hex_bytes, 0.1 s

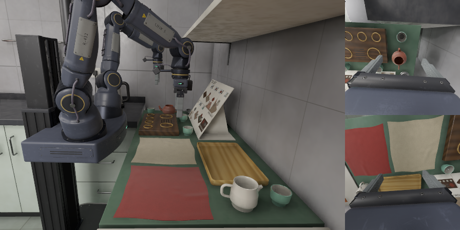R 30 186 727, 0 100 0, -2 0 100, 110. L -100 155 1371, 0 100 0, 1 0 100, 110. Base. Camera 386, 1 27 96, 100 -4 0

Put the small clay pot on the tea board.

7FB7FF8028008008000007517FE9057FC7FC908000800800800
